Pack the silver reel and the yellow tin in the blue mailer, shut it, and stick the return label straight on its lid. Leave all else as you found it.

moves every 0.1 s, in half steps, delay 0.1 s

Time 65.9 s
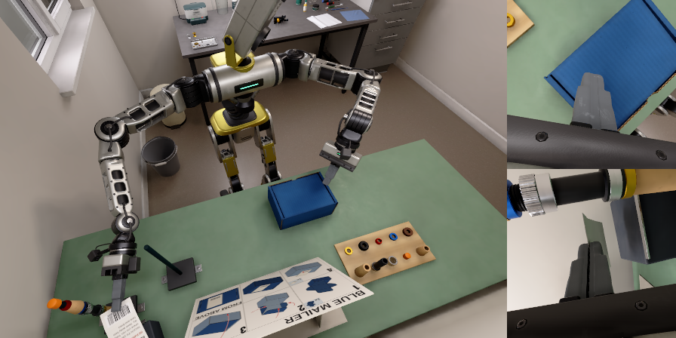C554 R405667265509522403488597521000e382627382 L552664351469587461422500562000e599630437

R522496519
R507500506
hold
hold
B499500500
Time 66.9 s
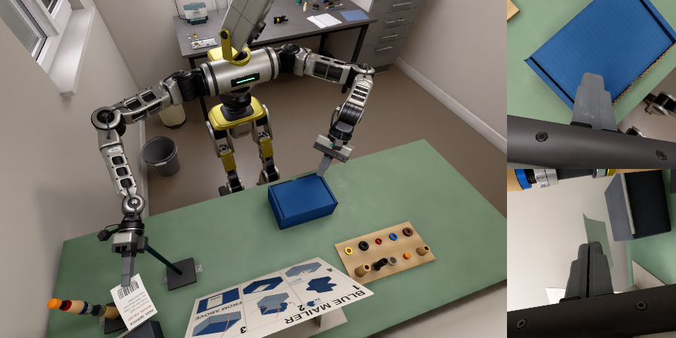C554 R406666280510522403488597521000e376627393 L548663363469587461422500562000e596630446

B465500500
B481500500
hold
hold
L501502497
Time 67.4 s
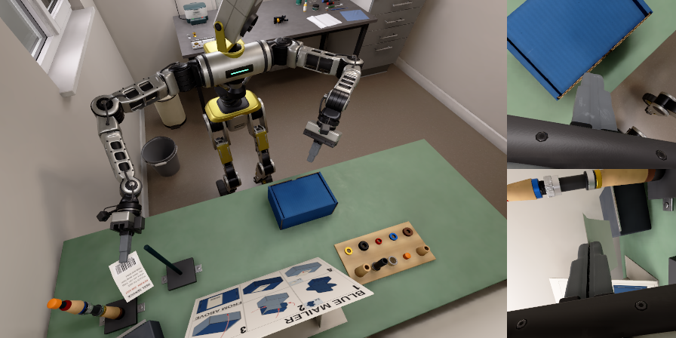C554 R401666292510522403488597521000e370627408 L543663374469587461422500562000e590630460

hold
hold
hold
R491502544492504497500
R485500589484508491500
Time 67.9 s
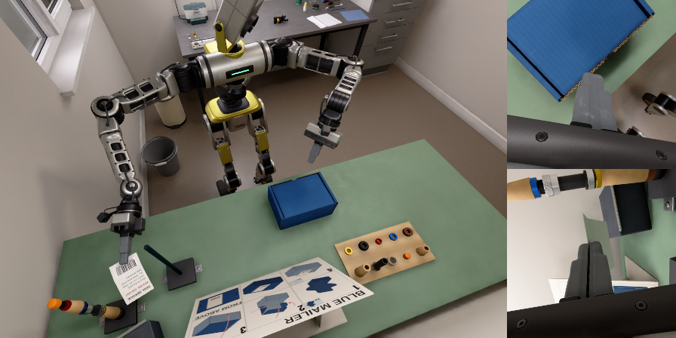C554 R401666293509521403488597520000e371627407 L543664374469587461422500562000e590630460

R488496603481510488500
R501494594481510490500
R520496582484508491500
R538498573488506492500
R558500562492504497500
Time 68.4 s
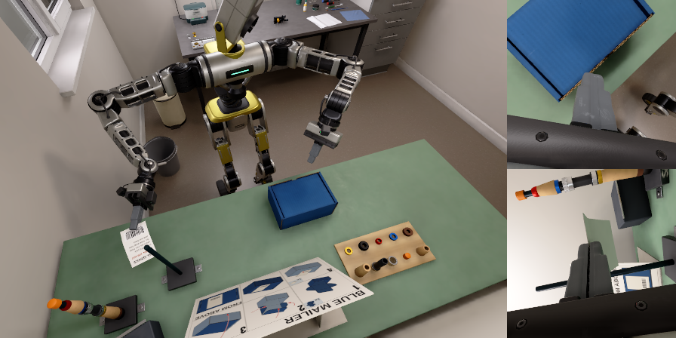C554 R402665318502505400498600505000e359632423 L543664374469587461422500562000e590630460

R577502550
R597502540500502500500
R606500532 L501500497
R611502528 L508502482
R613502528e579496415 L513502467
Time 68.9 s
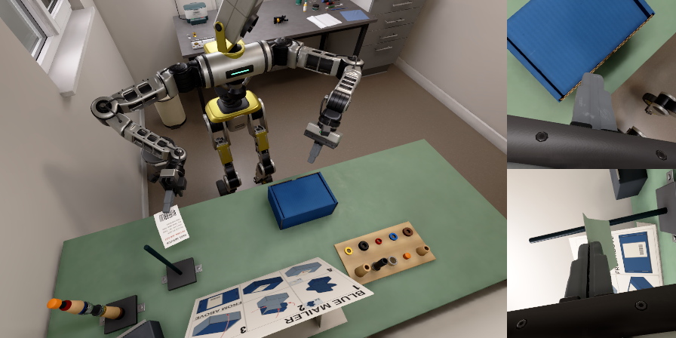C554 R426665330500503400499600503000e365632414 L543664373469587461422500562000e590630460

R614500530498502501500 L516504462
R613498528 L517502461
R613502528 L515502460
R613500528e605512445 L515502460
R613500528e613512455 L517504461
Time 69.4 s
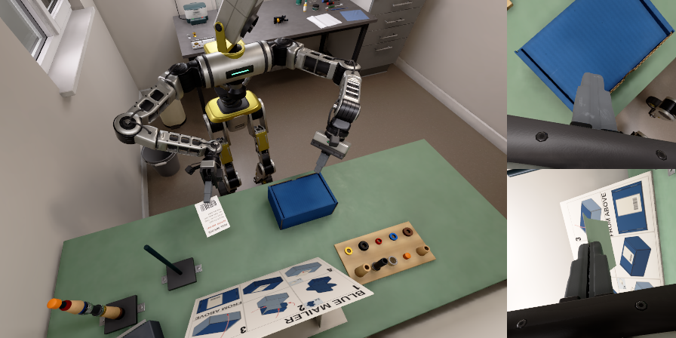C554 R458665338499503400499600503000e389634393 L548664363469587461422499562000e585630453

R614498530499502498500e613518466 L517502461
R612500530e616522478 L517502459500502500500
R611502528e615520488 L517504459
R613500528e613518498 L517502459
R614500530498500501500e614518508 L516502464
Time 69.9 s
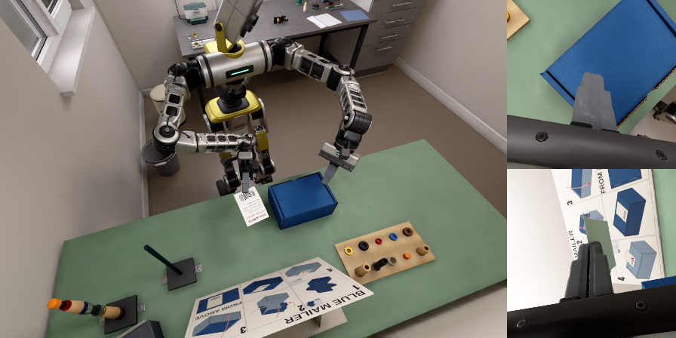C554 R489666346498502400499600502000e421638385 L552665352468587462422499563000e577629444

R610500531498502501500e614518519 L509500478497500499500
R606502532500506500500e614518530
R603502534500510500500
R601502535500512500500
R594504533500514500500
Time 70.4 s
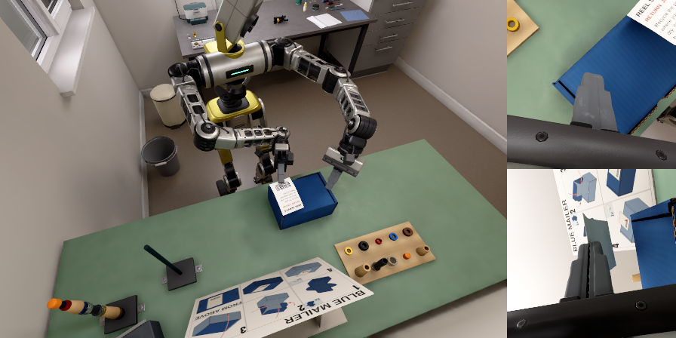C554 R519666355491501400499600501000e453644391 L554665348468587461422500563000e572629440

R584506530500512500500
R555510520504506500500
R524516508507502502500
R506512498
R502504499503498501500
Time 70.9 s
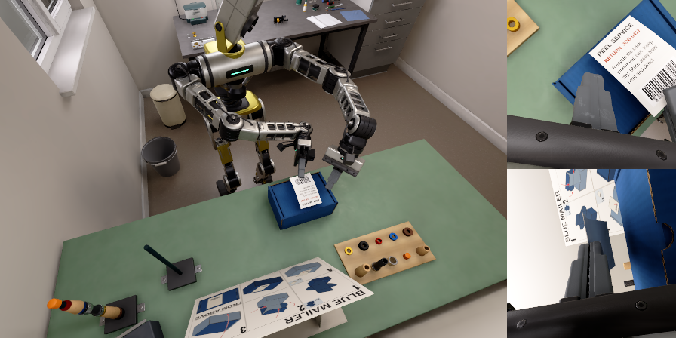C554 R534669360483504402499600505000e474648405 L554665348468587461422500563000e572629440

hold
hold
R499500498
hold
R499500498
R499500498
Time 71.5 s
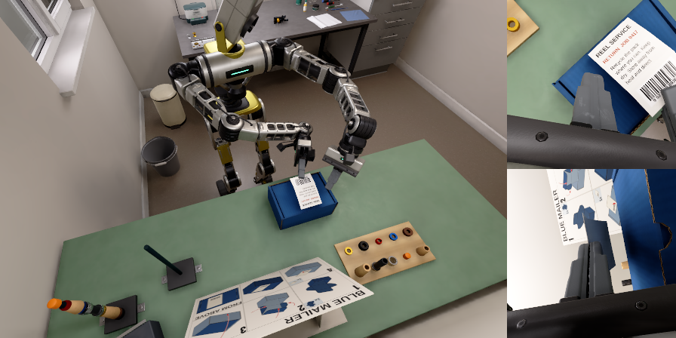C554 R534669360484505401498600505000e474648405 L554665348468586461422500563000e572629440

hold
hold
R494516502 L480512493
R489530504503498501500 L458524486
R490536508507498502500 L447528484
R495534508510500503500 L449528485
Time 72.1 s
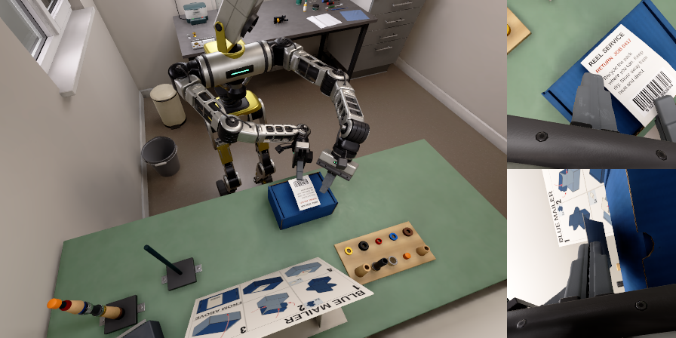C554 R532673360485506401498600507000e472650405 L548669346468587461422500563000e570630439

R499530509510500503500e501506504 L453540488
R500522504507500502500 L460552490
R499510503504500500500 L476552492
L492544497
L500524500
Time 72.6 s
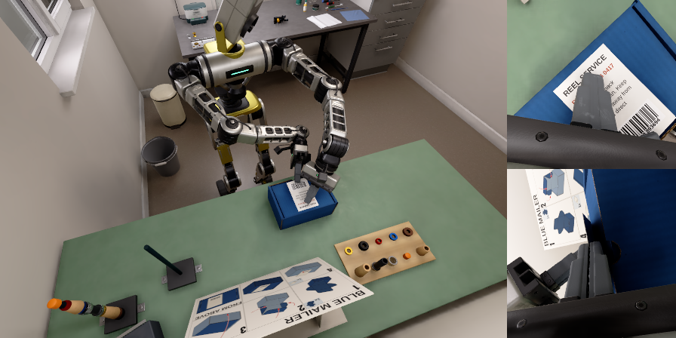C554 R532679362485513402496599513000e472652405 L538680343468587461422500563000e565635436

hold
hold
R500500500
hold
hold
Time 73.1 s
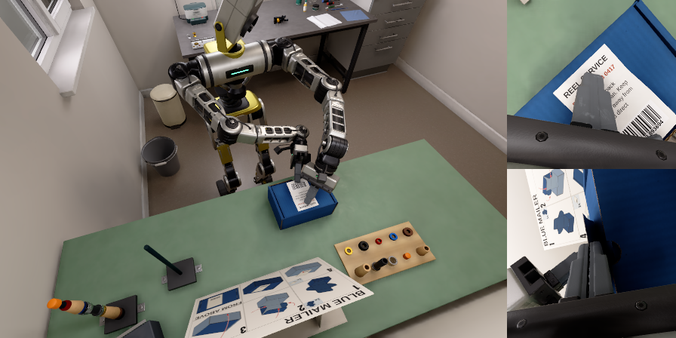C554 R532679362485513402496599513000e472652405 L538681343468586460422500563000e565636436

R500498500500502500511
R500494500
R500500500501500502500
R499500503
R496498517
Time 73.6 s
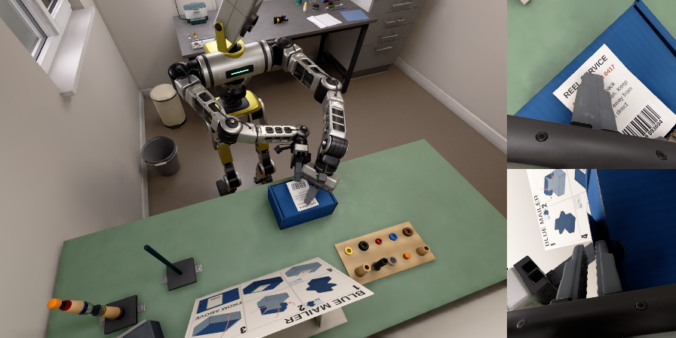C554 R532678362484513402496599513011e472652405 L538681343468586460422501563000e565636436

R491498533
R493498543502498499500e511462496
R482488537e525398493 L500504504
R458468524500502500500e518366491 L499484509
R440458512500504500524 L494474524
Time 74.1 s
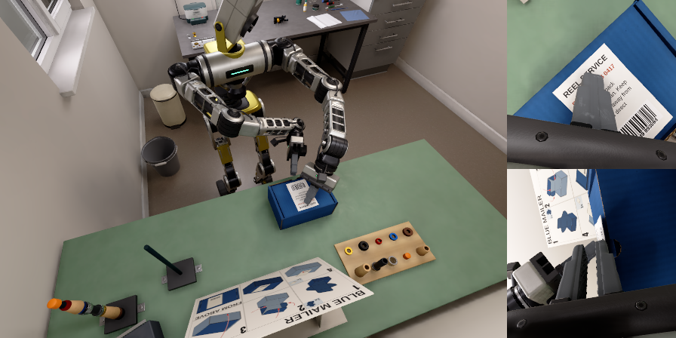C554 R528676371486513402496599514011e474642404 L538681343468586461422500563000e565636436

R441464503e485414489 L487482545
R448472498500502500540e485426495 L488508552
R452472497500502500525e481438494 L493530533
R461478498e480460493 L496536512
R480490497e493482498
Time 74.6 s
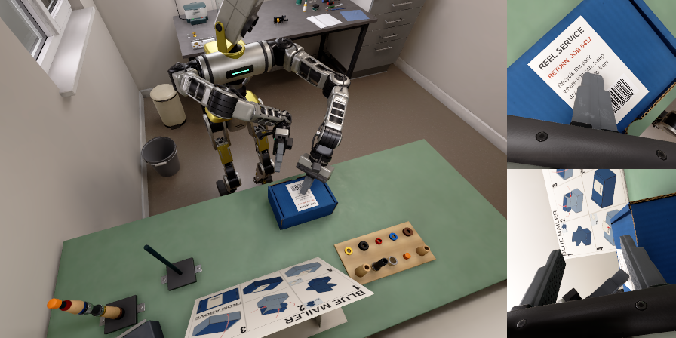C554 R514666372485512402496599513060e470618401 L536681352468586461422500563000e575637443

Re501494502 L498516501
hold
L497506503
L497488508
L491478522
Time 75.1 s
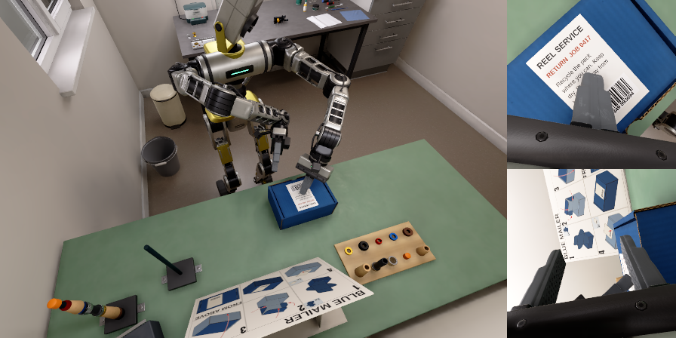C554 R512666372484513402496599514060e469615401 L535681353468586461422500563000e575637443

L488482541
L487506545
R500500500 L494530528
L498532511
L499518503
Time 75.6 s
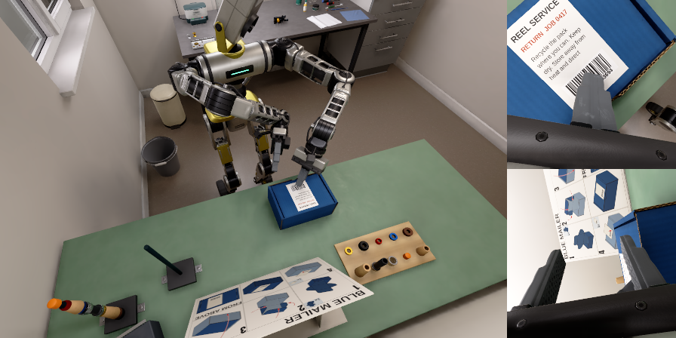C554 R512666372484513402496599514060e469615401 L533681361468586461422500563000e581637448

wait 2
L499504503
L501478502
L508450503502500499515
L521434505
L536438510500500500535
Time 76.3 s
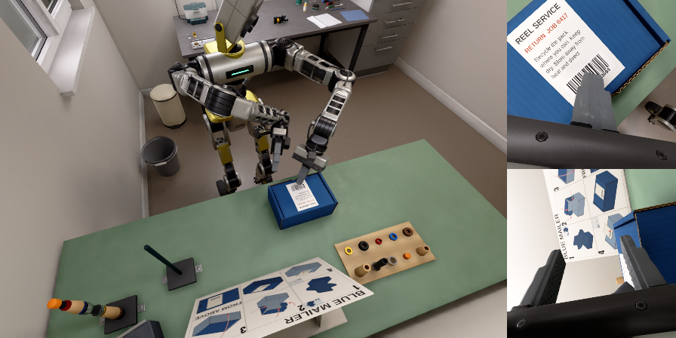C554 R512666372484513402496599514060e469615401 L534676362469587461422500563003e581635449

L550440513
L555440516500500500522
L558442517
L545454513
L522478507
